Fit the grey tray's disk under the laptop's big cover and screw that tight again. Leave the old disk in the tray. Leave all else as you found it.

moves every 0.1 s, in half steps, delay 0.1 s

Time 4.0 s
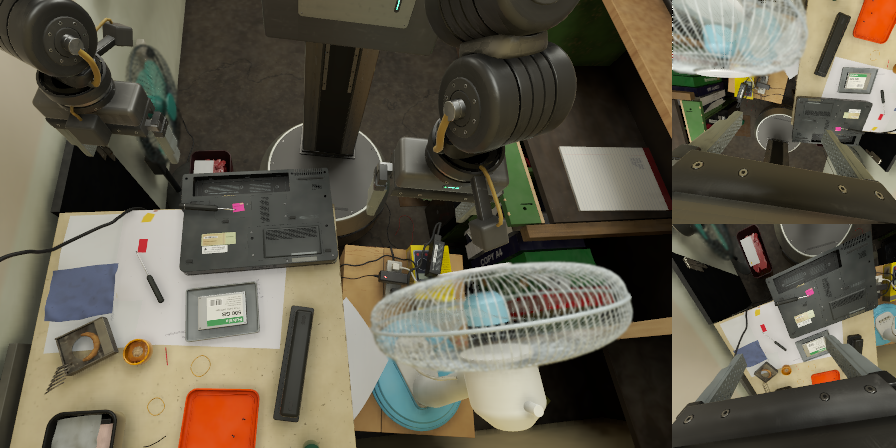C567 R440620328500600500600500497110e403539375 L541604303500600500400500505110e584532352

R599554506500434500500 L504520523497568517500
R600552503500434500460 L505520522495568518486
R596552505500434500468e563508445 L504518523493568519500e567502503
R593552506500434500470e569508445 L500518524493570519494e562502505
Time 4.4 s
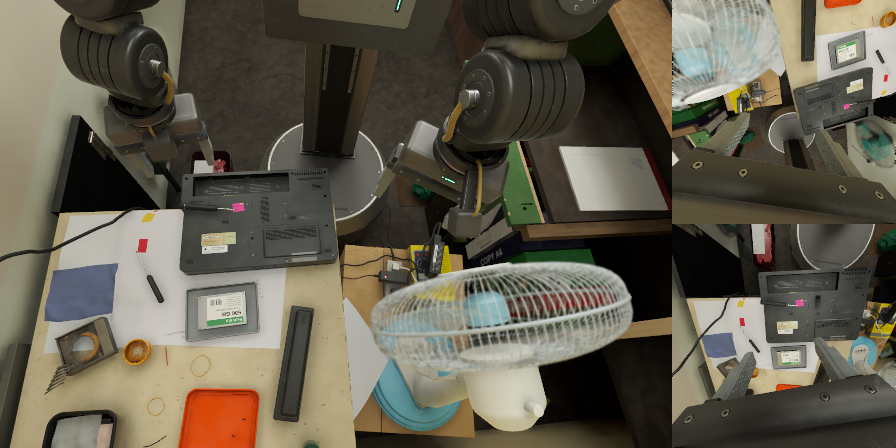C567 R459630329499600500591500541067e414542364 L541608308488599500413490549092e597532352

R582546507499442498500e564512453 L500518524490568518500
R571538505499452498495 L502518523487566519493
R549526502500466500500 L502518523484566518500
R531516501500478500500 L502518523482568519494
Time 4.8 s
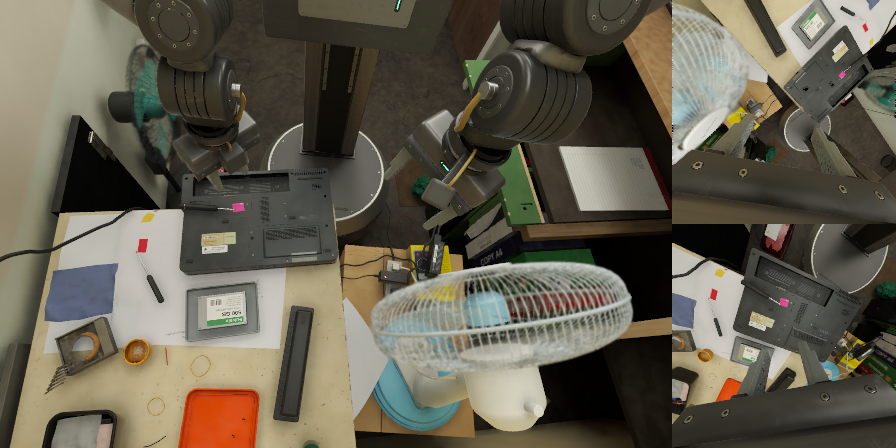C567 R473639330500600500572500570040e423543357 L541612312478597501442486581079e606533353

R513506501499490498500 L499518522481566517500
L500518524480566518494
L500516524478564519500e547514507
R500500500500500500500 L502518523475564518494e545514508
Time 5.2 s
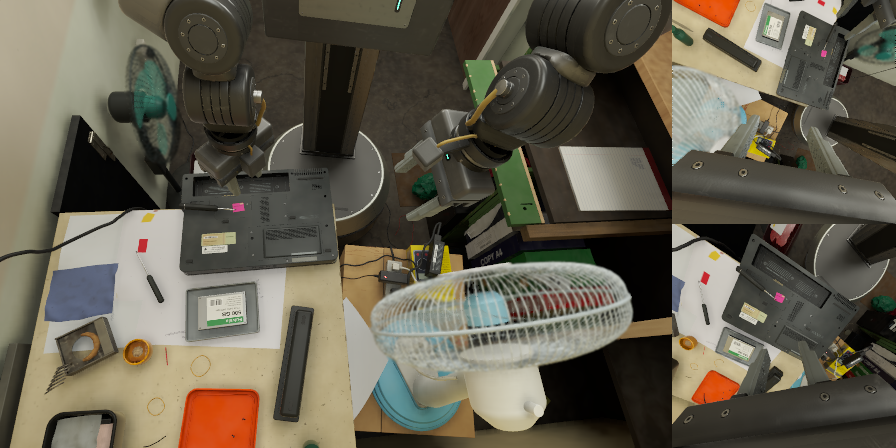C567 R477641331500600500564500577040e426545355 L541615316466594501487494599067e616537353

L504518523473562519500e543516507
L504518523471562519494
L501518522469560518500
L501518522467560519493
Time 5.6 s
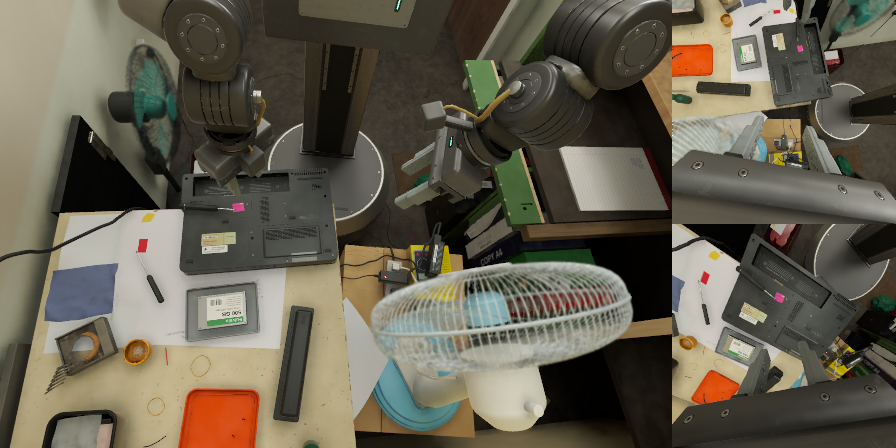C567 R478641330500600500564500577040e426545355 L542619321455589502530514594055e625540355

L502516523466558517500
L504518524464558518494e538524507
L502518523463556519500e536522508
L502516523461556520494
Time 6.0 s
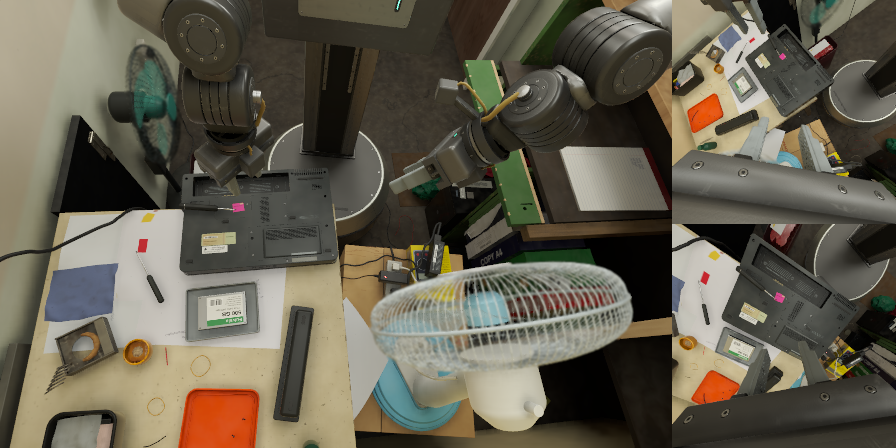C567 R477641330500600500564500577040e426545355 L542623326445583502561539568042e634545356

L502516523458554519500
L504516523458554519496
L502514519461546515500
L501512517465538514500
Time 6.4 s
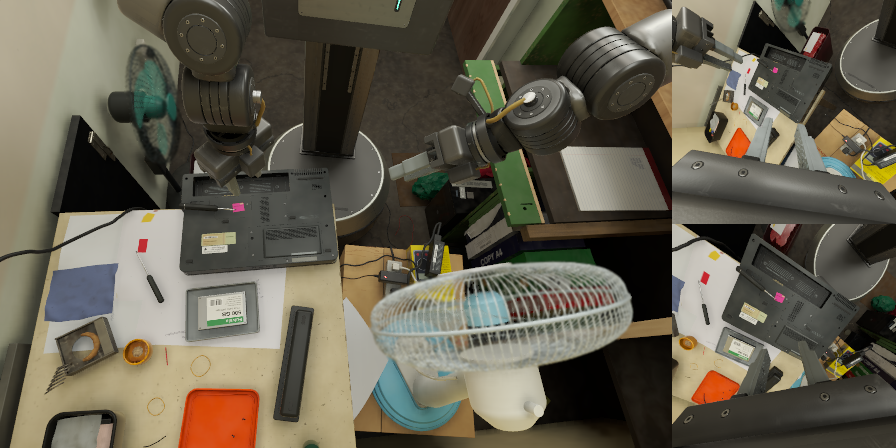C567 R477641330500600500564500577040e426545355 L542626330435576502573562527032e641551357

L499510513474528512500
L501506508485518507500
L502502504493508503500
L500500500
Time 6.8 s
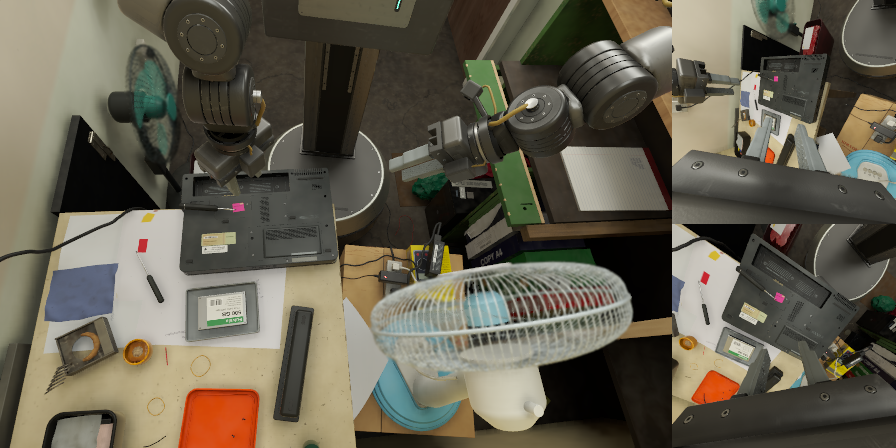C567 R477641331500600500564500577040e426545355 L542628333430571503571570499032e645556358

hold
hold
hold
B500500495
B500500482
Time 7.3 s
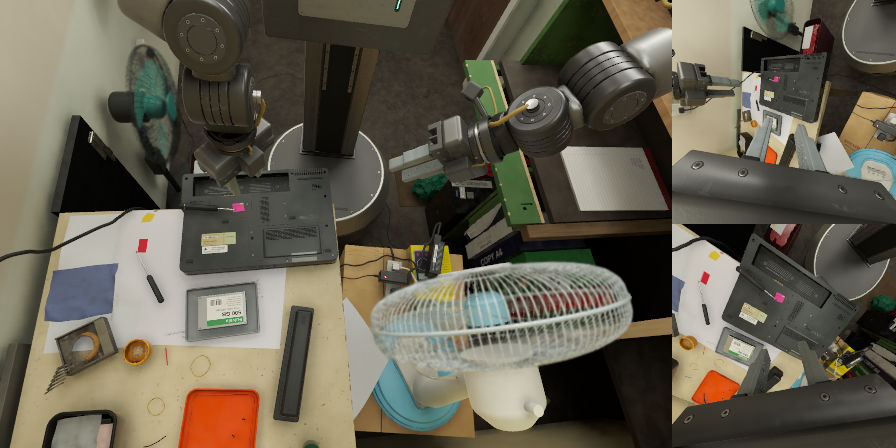C567 R477641330500600500564500577040e426545355 L542628333429571503571571497032e645556357

R498500501 B500500464
R495500502 B500500448
L494500501 B500500438
B500500436
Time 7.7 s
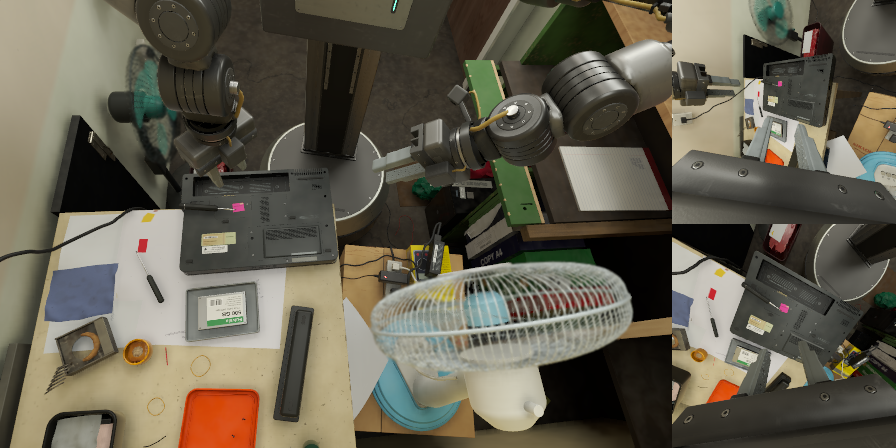C567 R468641335500600500571500571040e419544364 L533629332430570509570571491032e637556347

B500500442
B500500453
B500500469
B502500487
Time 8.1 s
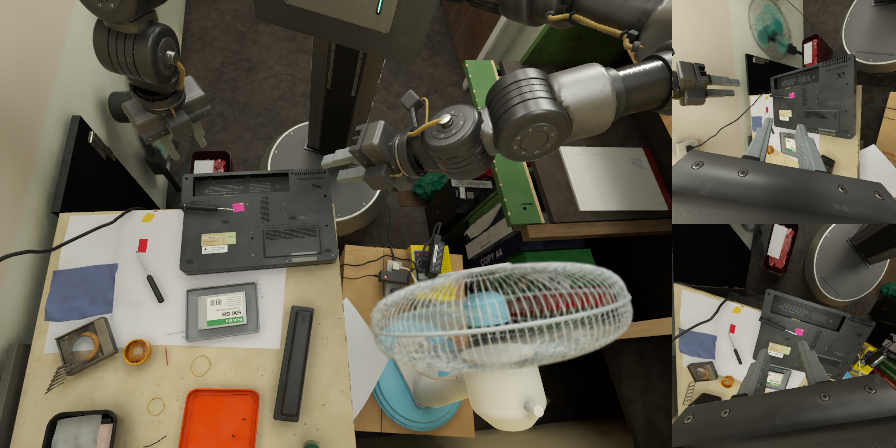C567 R448641348500600500582500557040e405544385 L512629332433571521567571479032e617556328

R504500498 B513500499
L504500498 B528500502
B539500501
B540500500
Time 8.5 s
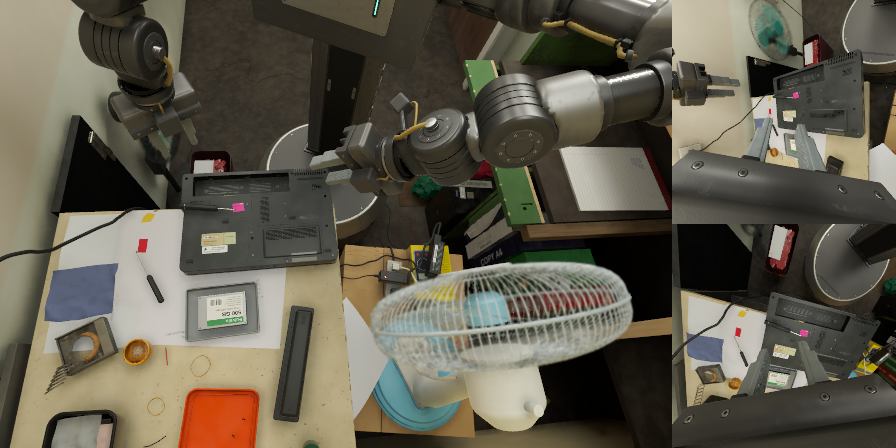C567 R446640342500600499583501556040e402544376 L509628327432571521567571478032e614556319

B530500500
R501496506
hold
hold
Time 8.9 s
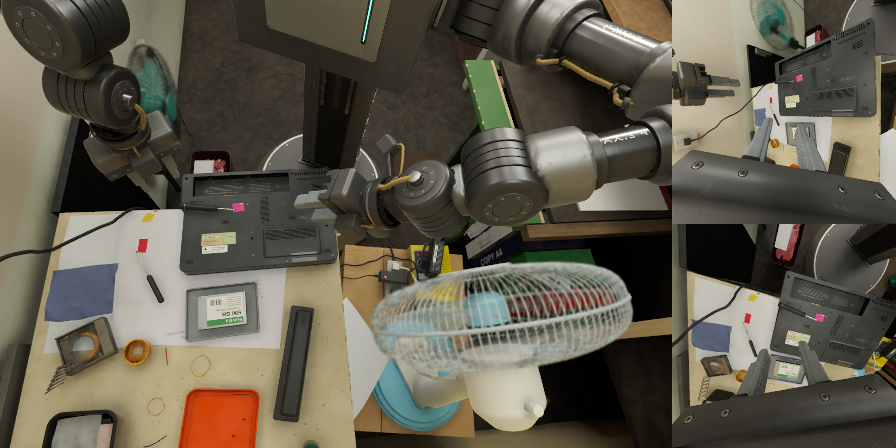C567 R441642329500600501583499556040e400545368 L504629313433571523567571479032e611556311

hold
L498502495
hold
hold
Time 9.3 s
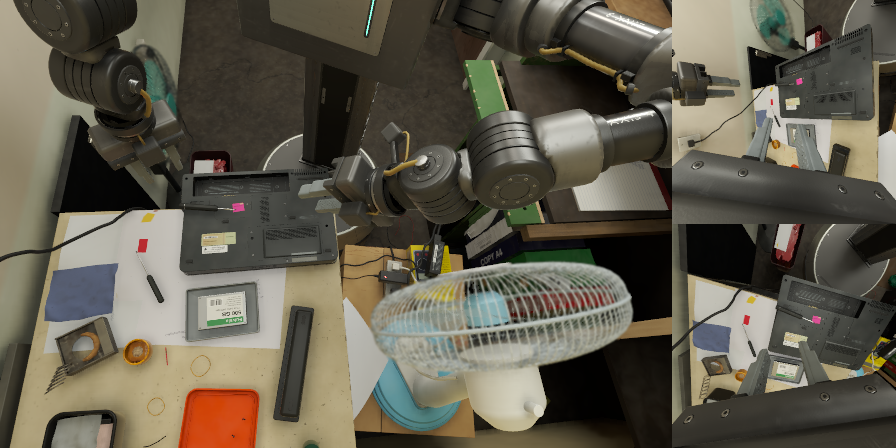C567 R443640332500600499583500556040e400545369 L506628317433571522567571478032e611556312

hold
hold
hold
R496508491
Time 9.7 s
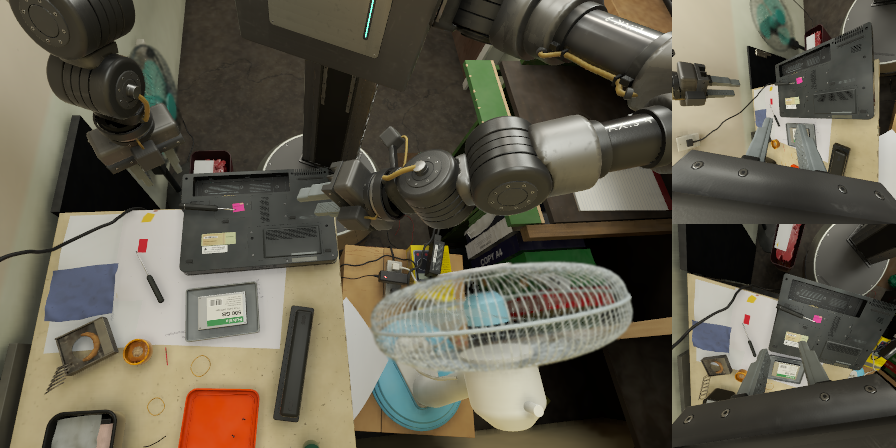C567 R442641332500600500583500556040e400545369 L506628317433571522567571478032e611556311

R485534456 L500502491
R474560422 L503502488
R464578400 L503502488
R461584395e531568442
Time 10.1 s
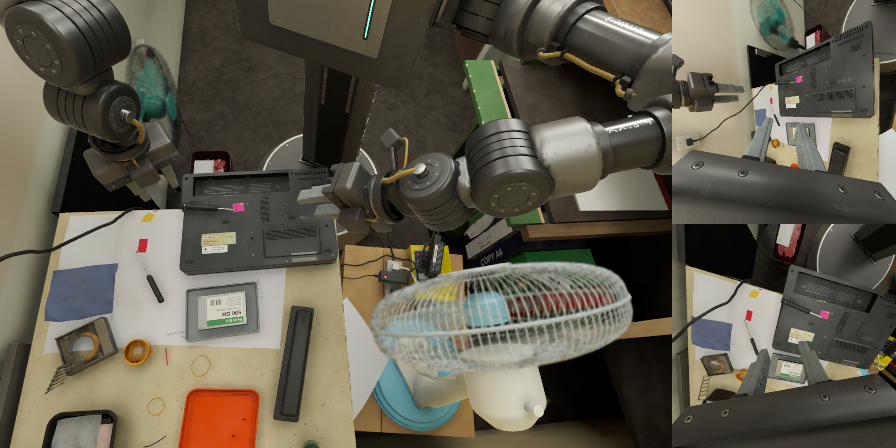C567 R440646324500600500583500556040e401550364 L506628315433571522567571478032e611557311

R462584396e532578444
R463580398e536588444
R467572407e535590451
R470564419e540580458
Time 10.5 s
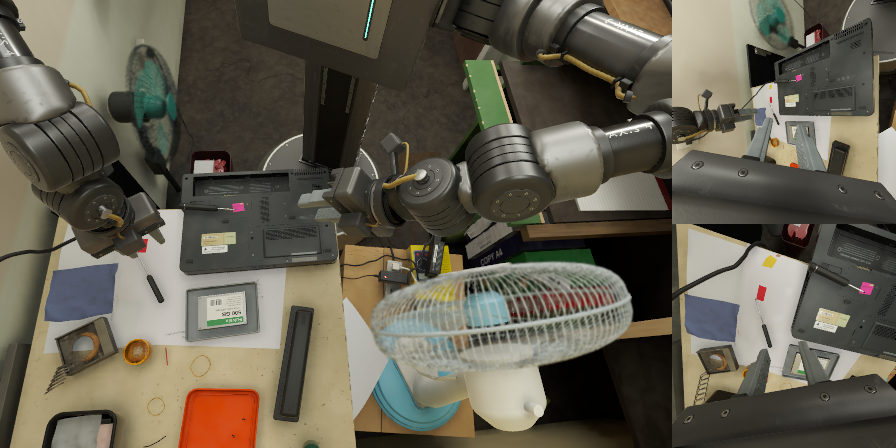C567 R432665301500600501583499556040e409570350 L506629314433571522567571478032e612557311

R478546442e533556472
R488528464e527534481
R494512483
hold
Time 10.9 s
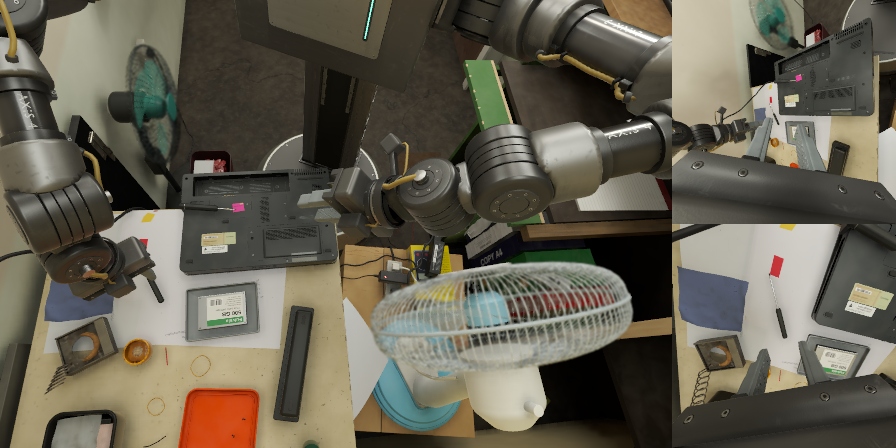C567 R428673291500600501583499556040e414578346 L506629314433571522567571478032e612557311

hold
R500500500500500500500
hold
hold
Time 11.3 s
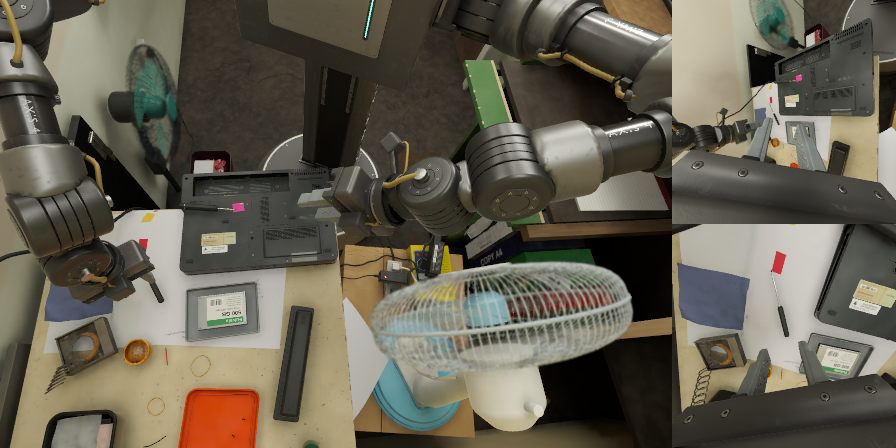C567 R428674290500600500583500556040e415578346 L506629314433571522567571478032e612557311

hold
R500534500500500500493e500534496
R501570502500500500486e501560493
R501590502e502574490
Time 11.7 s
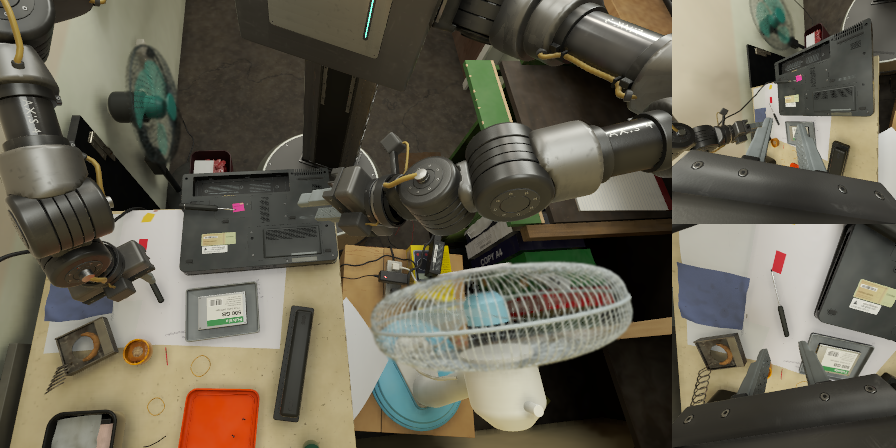C567 R428675290500600500583500556040e415580346 L506629314433571522567571478032e612557311

R502584499e511564495
R503570501
R501552502
R500536500
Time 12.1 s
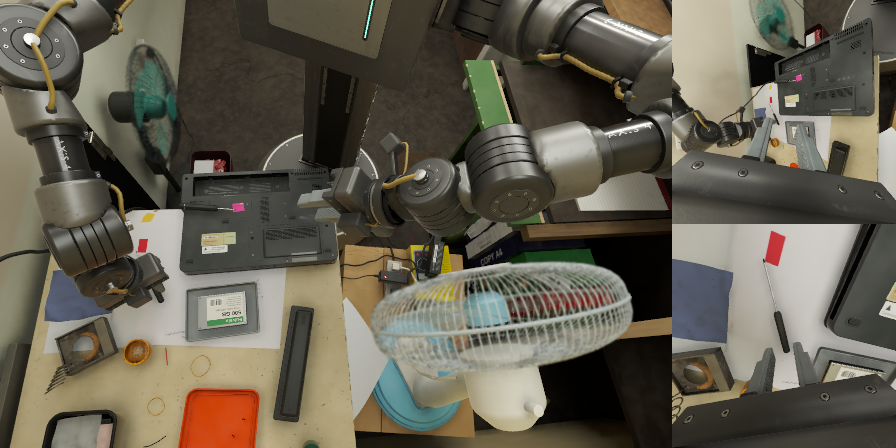C567 R428692290500600501583500556026e417594344 L506629314433571522567571478032e612557311

R500530500
R500522500
R500512500
R500504500
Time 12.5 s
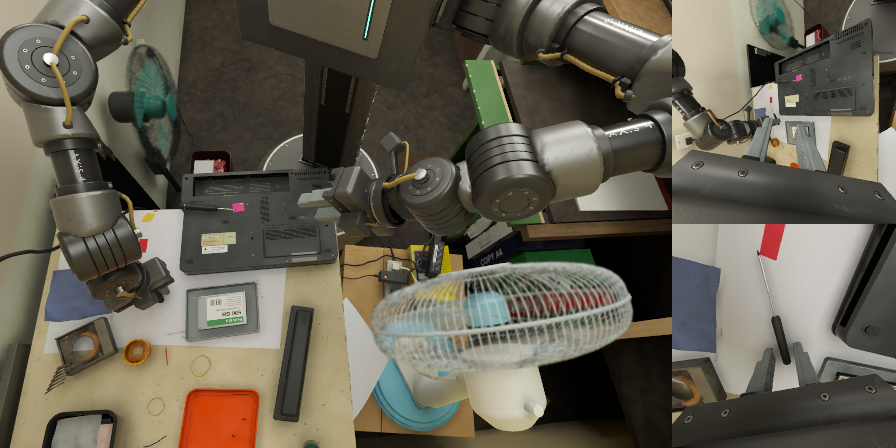C567 R428699290500600500583500556026e419599344 L506629314433571522567571478032e612557311

hold
hold
R500500500500500500490
R500500500500500500490
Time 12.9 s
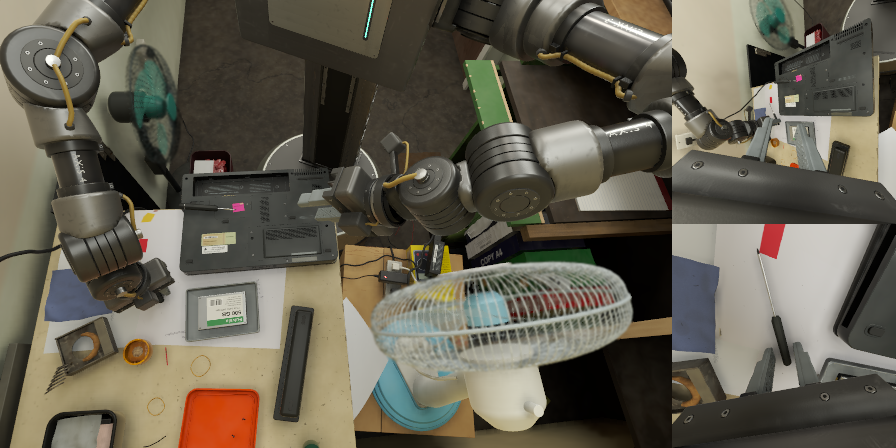C567 R428699290500600500583500556026e418599344 L506629314433571522567571478032e612557311

R500502500500500500490
R500502500500500500492
R501500502500500500492
R500500500500500500495
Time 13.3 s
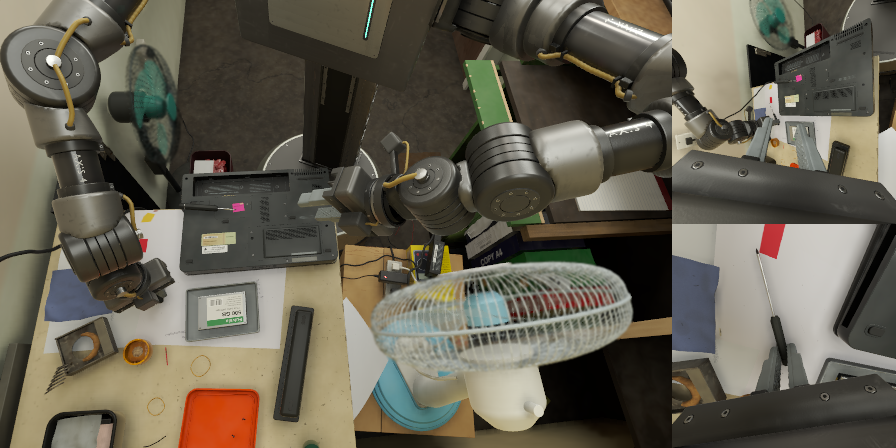C567 R428699290500600500583500556010e419599344 L506629314433571522567571478032e612557311

R500502500500500500495
R500502500500500500495
hold
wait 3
R500462500 L483508497500500500497
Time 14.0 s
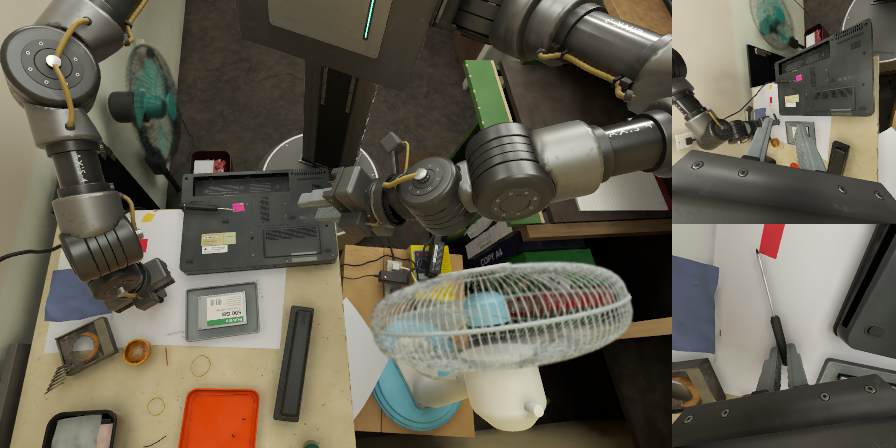C567 R428699290500600500583500556010e419599344 L506629314433571522567571478032e612557311

R501424502500498500500 L467516495
R505406502499492498500 L458520495
R515416509498482495500 L459520497500500500495
R530432517495466489500 L461520496
